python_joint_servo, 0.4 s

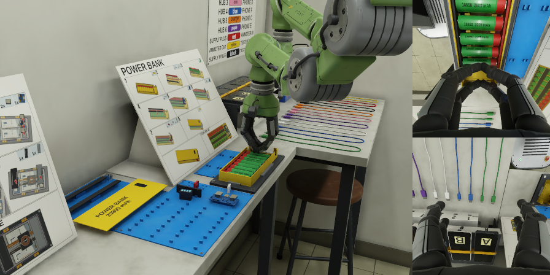R joints 52 -23 84 46 130 135 -12, 325 -512 145, 0 0 -100, 0 100 0, 126, tips 18 -74 147, 18 74 147, -18 74 147, -18 -75 146. L joints -60 20 21 56 145 113 17, 328 -260 40, 0 -9 -100, 99 -10 1, 0, tips 19 4 146, 18 -6 146, -18 -6 146, -18 4 146. Torso joints 768. Base. Camera 127 828 420, 29 -90 -31, -95 -31 3
right.servo_j([0.907, -0.408, 1.460, 0.804, 2.264, 2.352, -0.208])
right.gripper.move(0.126)
right.move_thumb(0.018, -0.074, 0.147)
right.move_index(0.018, 0.074, 0.147)
right.move_middle(-0.018, 0.074, 0.147)
right.move_ring(-0.018, -0.075, 0.146)
left.servo_j([-1.053, 0.352, 0.366, 0.970, 2.536, 1.972, 0.305])
left.gripper.move(0.000)
left.move_thumb(0.019, 0.004, 0.146)
left.move_index(0.018, -0.006, 0.146)
left.move_middle(-0.018, -0.006, 0.146)
left.move_ring(-0.018, 0.004, 0.146)
torso.move(0.768)
base.move(0.000, 0.000, 0.000)

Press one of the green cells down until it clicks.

right.servo_j([0.906, -0.421, 1.473, 0.810, 2.258, 2.359, -0.212])
right.move_ring(-0.018, -0.074, 0.146)
left.servo_j([-1.024, 0.235, 0.443, 1.071, 2.501, 2.061, 0.234])
left.move_thumb(0.019, -0.017, 0.133)
left.move_index(0.018, 0.027, 0.126)
left.move_middle(-0.018, 0.025, 0.127)
left.move_ring(-0.018, -0.026, 0.126)
